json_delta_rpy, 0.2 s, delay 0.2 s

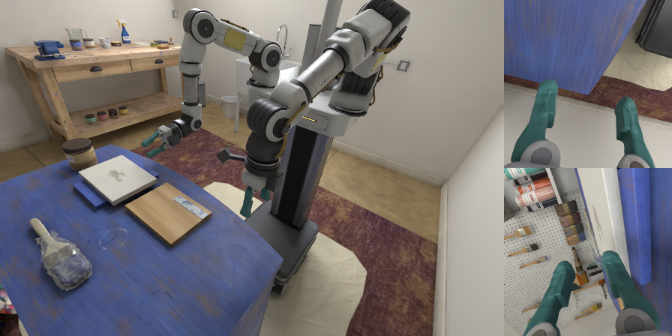R 533 -297 932, 98 0 -22, -22 1 -98, 29. L 563 160 999, 5 0 -100, -100 0 -5, 60. Camera 892 350 1357, -69 -44 -57, -59 80 9

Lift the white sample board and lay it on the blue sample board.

{"right": {"position": {"x": -9.8, "y": 0.1, "z": 13.4}, "grip": 0.82}}
